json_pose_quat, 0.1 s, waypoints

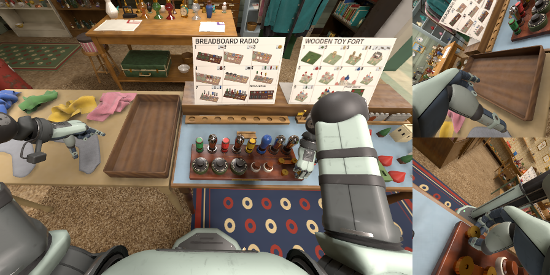R 395 -360 811, 0 1 -100, -97 26 1, 16, tips 12 25 104, 20 55 105, 5 52 104, -8 36 47. L 402 387 975, 0 0 -100, -86 50 0, 61, tips 12 11 103, 13 -89 104, 5 -36 62, -9 -34 55. Base. Camera 127 9 1396, 59 1 -80, 2 -100 1
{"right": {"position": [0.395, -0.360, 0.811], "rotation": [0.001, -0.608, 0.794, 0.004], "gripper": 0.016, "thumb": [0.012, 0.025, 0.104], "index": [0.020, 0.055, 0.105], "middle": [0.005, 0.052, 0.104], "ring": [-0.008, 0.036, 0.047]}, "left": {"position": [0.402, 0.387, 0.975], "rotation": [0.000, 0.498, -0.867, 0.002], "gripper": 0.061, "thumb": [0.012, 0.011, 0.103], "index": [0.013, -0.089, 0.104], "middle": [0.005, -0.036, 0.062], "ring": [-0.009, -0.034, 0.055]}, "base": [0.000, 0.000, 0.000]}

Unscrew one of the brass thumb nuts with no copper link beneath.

{"right": {"position": [0.393, -0.361, 0.811], "rotation": [0.000, -0.573, 0.820, 0.004], "gripper": 0.017, "thumb": [0.013, 0.024, 0.104], "index": [0.020, 0.056, 0.105], "middle": [0.005, 0.053, 0.104], "ring": [-0.008, 0.034, 0.048]}, "left": {"position": [0.402, 0.387, 0.974], "rotation": [0.001, 0.494, -0.869, 0.004], "index": [0.013, -0.090, 0.104]}}
